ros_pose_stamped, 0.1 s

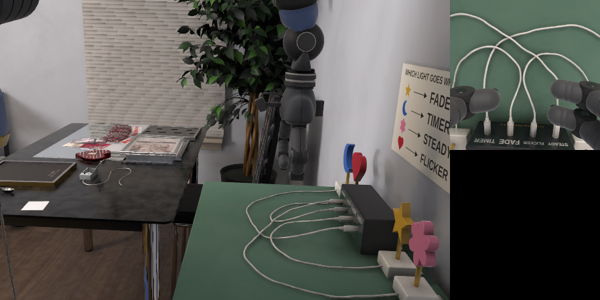R 255 -771 128, 0 1 -100, 98 20 0, 50, tips 0 -37 160, 15 35 161, -15 35 161. Camera -593 -825 402, 94 22 -26, 24 -97 3
pose: {position: {x: 0.2547, y: -0.7714, z: 0.1284}, orientation: {x: -0.634, y: -0.773, z: -0.003, w: 0.002}}
gripper: {position: 0.0499}
thumb: {thumb_x: 0.0000, thumb_y: -0.0372, thumb_z: 0.1598}
index: {index_x: 0.0152, index_y: 0.0351, index_z: 0.1612}
middle: {middle_x: -0.0152, middle_y: 0.0353, middle_z: 0.1613}

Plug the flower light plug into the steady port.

finished: true
